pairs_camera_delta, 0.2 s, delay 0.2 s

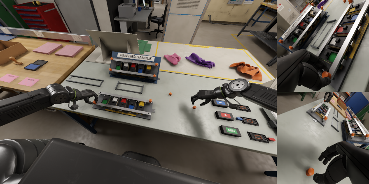R 362 70 572, 0 61 79, -93 -30 23, 30, tips 12 18 104, 20 61 106, 5 61 105, -8 34 55, -18 33 50. L -277 61 578, 0 61 79, -61 63 -49, 10, tips 13 -28 104, 21 -50 105, 5 -51 105, -9 -36 47, -18 -35 43. Base. Camera 1427, 0 -62 -79

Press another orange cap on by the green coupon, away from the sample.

R: position x=+0 y=+0 z=+0 rotation rx=+0.0 ry=-0.1 rz=+0.0 thumb thumb_x=+0 thumb_y=+1 thumb_z=+0 index index_x=+0 index_y=+0 index_z=+0 middle middle_x=+0 middle_y=+0 middle_z=+0 ring ring_x=+0 ring_y=+0 ring_z=+0 little little_x=+0 little_y=+0 little_z=+0 | L: position x=+0 y=+0 z=+0 grip=+15 thumb thumb_x=+0 thumb_y=+10 thumb_z=+0 index index_x=+0 index_y=-11 index_z=-1 middle middle_x=+1 middle_y=-10 middle_z=-1 ring ring_x=+0 ring_y=+0 ring_z=+1 little little_x=+0 little_y=+0 little_z=+2 | base forward=+0 left=+0 turn_left=+0.0
